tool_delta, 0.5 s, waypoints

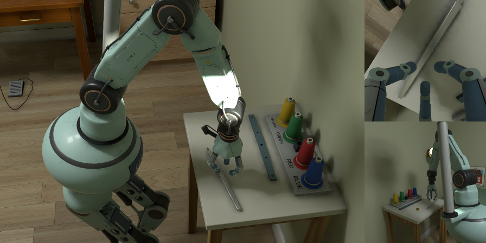R 143 1140 929, 0 100 0, 95 0 32, 34, tips 0 -25 147, 22 13 147, -22 12 147. Base. Camera 1198, 0 71 71, 100 0 0

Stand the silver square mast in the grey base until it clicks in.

R501498499499500501499i500500500m500500500 B498499500
